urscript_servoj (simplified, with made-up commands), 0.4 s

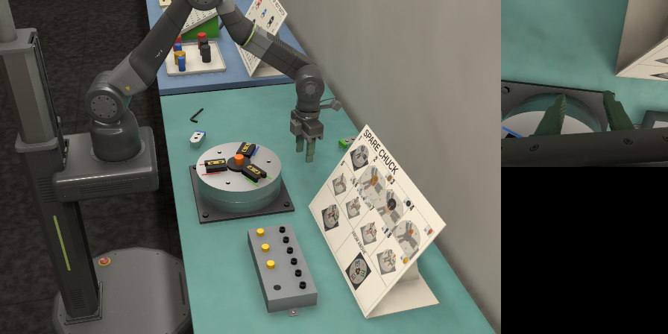R joints 13 49 74 -1 57 -25, 597 -193 147, -1 -1 -100, 21 -98 0, 48. Torso joints 509. Base. Camera 183 -1457 1051, 16 80 -59, 98 -20 0
servoj([0.2274, 0.8549, 1.2929, -0.0089, 0.9987, -0.4388])
rq_move(144)
set_torso([0.509])
set_base([0.000, 0.000, 0.0000])

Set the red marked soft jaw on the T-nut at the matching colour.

servoj([0.1300, 1.0383, 0.9538, -0.0061, 1.1461, -0.4017])
set_base([0.000, 0.000, 0.0001])
